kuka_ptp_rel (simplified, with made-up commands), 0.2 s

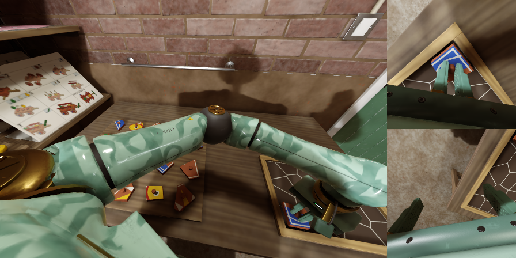R joints 104 79 -75 122 -128 130 -157, 402 -364 1000, 1 1 -100, 42 91 1, 110. L joints 95 -10 -93 74 116 -104 93, 448 -126 852, 0 0 -100, 41 91 0, 12. Torso joints 245. Base. Head 37 42. Camera 173 50 1286, 59 45 -67, 60 -80 0

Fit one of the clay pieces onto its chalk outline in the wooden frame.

L: PTP_REL {A1 -0.60, A2 0.03, A3 -0.30, A4 -0.02, A5 -0.74, A6 0.47, A7 -0.19}
L: GRIP(0.0)
